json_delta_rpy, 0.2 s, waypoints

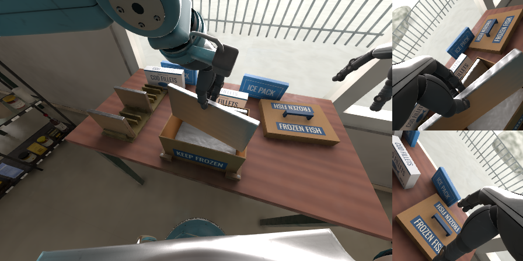R 433 -421 258, 0 0 -100, 100 0 0, 96, tips 15 -12 123, 21 106 124, 4 106 125. L 419 -48 256, -2 0 -100, -79 61 2, 11, tips 15 -32 124, 22 -58 125, 4 -59 125. Base. Head -4 53. Camera 182 -5 459, 60 -4 -80, -6 -100 0

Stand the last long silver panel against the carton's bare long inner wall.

{"right": {"position": {"x": 0.0, "y": 0.1, "z": -0.1}}, "left": {"position": {"x": 0.1, "y": 1.0, "z": -18.8}, "rotation": {"roll": -0.2, "pitch": 0.0, "yaw": 0.7}, "grip": 0.00, "thumb": {"thumb_x": 1.0, "thumb_y": -12.3, "thumb_z": -3.5}, "index": {"index_x": -0.7, "index_y": 8.7, "index_z": -3.1}, "middle": {"middle_x": 0.3, "middle_y": 3.2, "middle_z": -1.5}}, "head": {"pan": -0.1, "tilt": -0.1}}
